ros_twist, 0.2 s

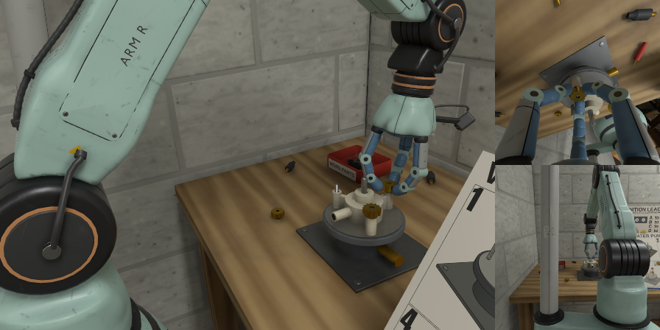R 442 127 105, -18 -3 -98, -73 -66 15, 20, tips 0 -17 145, 15 8 145, -15 13 146. Base. Camera 119 -375 421, 16 89 -42, 97 -21 -9

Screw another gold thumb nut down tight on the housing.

twist: {linear: {x: 0.000, y: 0.000, z: 0.002}, angular: {x: 0.00, y: 0.00, z: 0.00}}
gripper: {position: 0.021}
thumb: {thumb_x: 0.000, thumb_y: -0.054, thumb_z: 0.020}
index: {index_x: 0.076, index_y: 0.021, index_z: 0.033}
middle: {middle_x: -0.072, middle_y: 0.062, middle_z: 0.043}
cmd_vel: {linear: {x: 0.000, y: 0.000}, angular: {z: 0.00}}
